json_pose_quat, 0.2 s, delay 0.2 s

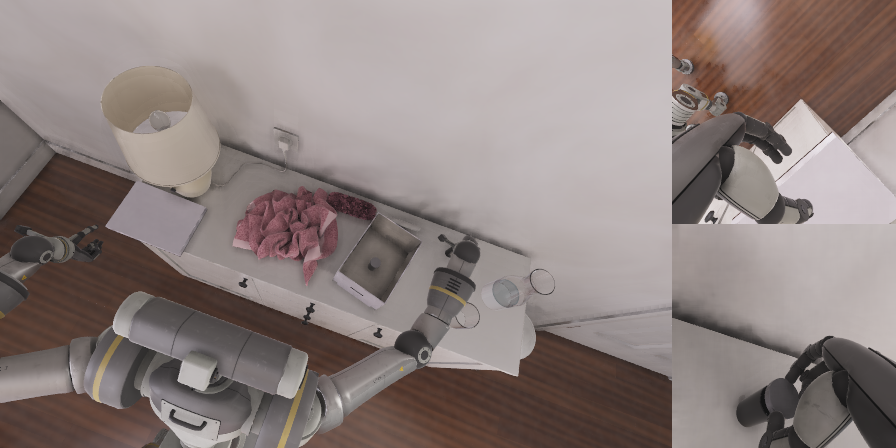R 836 -548 59, 0 0 -100, 87 -50 0, 19, tips 13 18 90, 14 60 91, 5 37 54, -9 35 48, -18 34 44. L 450 499 118, 86 -3 -50, 50 -2 86, 45, tips 13 -11 105, 19 -68 105, 5 -68 105, -8 -34 56, -18 -32 50. Camera 321 -141 1114, 39 1 -92, 32 -94 13
{"right": {"position": [0.836, -0.548, 0.059], "rotation": [0.000, 0.865, 0.501, -0.002], "gripper": 0.019, "thumb": [0.013, 0.018, 0.090], "index": [0.014, 0.060, 0.091], "middle": [0.005, 0.037, 0.054], "ring": [-0.009, 0.035, 0.048], "little": [-0.018, 0.034, 0.044]}, "left": {"position": [0.450, 0.499, 0.118], "rotation": [0.358, 0.625, 0.601, 0.346], "gripper": 0.045, "thumb": [0.013, -0.011, 0.105], "index": [0.019, -0.068, 0.105], "middle": [0.005, -0.068, 0.105], "ring": [-0.008, -0.034, 0.056], "little": [-0.018, -0.032, 0.050]}}

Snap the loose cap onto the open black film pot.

{"right": {"position": [0.837, -0.548, 0.052], "gripper": 0.003, "thumb": [0.014, 0.027, 0.088], "index": [0.016, 0.049, 0.087], "middle": [0.005, 0.037, 0.053], "ring": [-0.009, 0.036, 0.047], "little": [-0.018, 0.035, 0.043]}, "left": {"thumb": [0.013, -0.011, 0.104], "middle": [0.006, -0.068, 0.105]}}
